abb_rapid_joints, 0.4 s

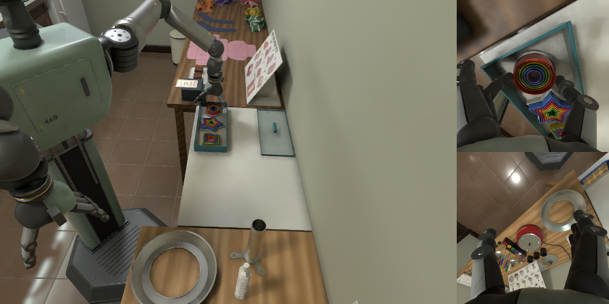R joints 145 38 -126 121 -70 36 76, 439 -205 355, 0 0 -100, 0 100 0, 126, tips 0 -75 145, 23 74 147, 0 74 147, -23 74 147. L joints 74 123 -110 101 -58 2 -105, 100 670 51, -3 -1 -100, 99 13 -4, 70, tips 0 48 145, 23 -94 136, 0 -41 146, -23 -94 136. Torso joints 770. Base. Camera 860 -241 896, -41 58 -70, 79 61 5
T_ROB_R: MoveAbsJ [144.9,38.4,-125.9,121.5,-70.5,35.9,75.9], vmax, fine, tool0;
T_ROB_R: g_MoveTo 126.1;
T_ROB_R: Set_thumb [0.0,-75.3,145.1];
T_ROB_R: Set_index [23.0,73.6,146.7];
T_ROB_R: Set_middle [0.0,73.6,146.7];
T_ROB_R: Set_ring [-23.0,73.6,146.7];
T_ROB_L: MoveAbsJ [74.0,122.5,-109.8,100.9,-57.6,2.1,-104.9], vmax, fine, tool0;
T_ROB_L: g_MoveTo 70.5;
T_ROB_L: Set_thumb [0.0,47.6,145.0];
T_ROB_L: Set_index [23.0,-94.1,135.9];
T_ROB_L: Set_middle [0.0,-40.6,146.4];
T_ROB_L: Set_ring [-23.0,-93.6,136.3];
Set_torso [769.7];
Set_base [0.0,0.0,0.0];

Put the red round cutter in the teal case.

T_ROB_L: MoveAbsJ [74.1,122.0,-110.9,100.5,-56.5,1.9,-104.8], vmax, fine, tool0;
T_ROB_L: g_MoveTo 55.6;
T_ROB_L: Set_thumb [0.0,44.5,145.1];
T_ROB_L: Set_middle [0.0,-37.1,146.5];
T_ROB_L: Set_ring [-23.0,-93.3,136.5];
